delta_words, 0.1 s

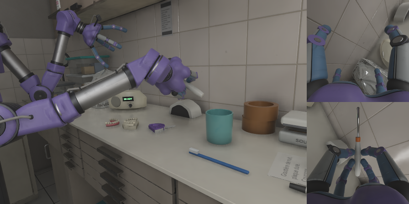R 110 94 811, 43 27 86, 90 -21 -38, 31, tips 0 -26 178, 25 1 178, 0 25 178, -25 -1 178. L -207 -73 1159, 79 54 28, 34 0 -94, 195, tips 0 110 179, 110 0 179, 0 -110 179, -110 0 179. Camera 258, -1 21 98, 100 6 0

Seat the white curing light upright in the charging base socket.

R right 1 up 7 away 23 tipaway 12 cw 8 tipleft 11 close 15t500508496i488493494m494490495r511506494 L right 0
